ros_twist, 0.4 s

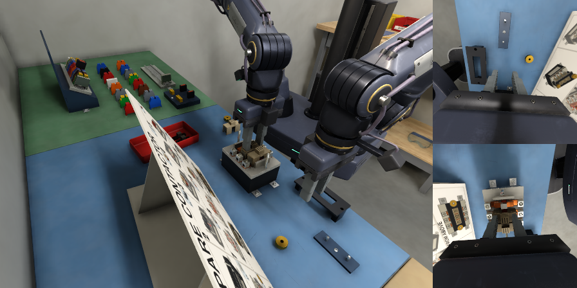R 419 49 105, 0 0 -100, -99 16 0, 31. L 448 234 107, 0 0 -100, 99 -16 0, 31. Camera 834 342 479, -55 -56 -61, -74 67 5

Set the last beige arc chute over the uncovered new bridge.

right_twist: {linear: {x: -0.012, y: -0.019, z: 0.062}, angular: {x: 0.00, y: 0.00, z: 0.00}}
right_gripper: {position: 0.031}
left_twist: {linear: {x: -0.096, y: -0.004, z: -0.018}, angular: {x: 0.00, y: 0.00, z: 0.00}}
left_gripper: {position: 0.068}
